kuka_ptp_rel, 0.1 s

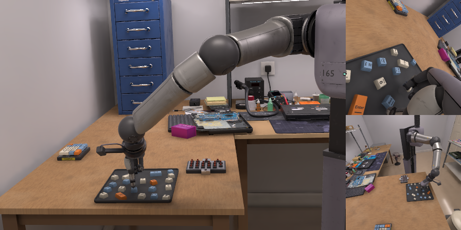R joints 87 -3 -50 74 29 -42 96, 410 -453 38, 0 0 -100, -62 -79 0, 18, tips 12 18 104, 12 61 106, 5 37 62, -8 34 55. Torso joints 806. Base. Camera 1040 461 464, -64 -74 -21, -75 66 -5

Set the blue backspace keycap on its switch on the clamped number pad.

PTP_REL {A1 -0.30, A2 0.18, A3 -0.01, A4 -0.46, A5 0.04, A6 -0.28, A7 0.29}
GRIP(18.2)
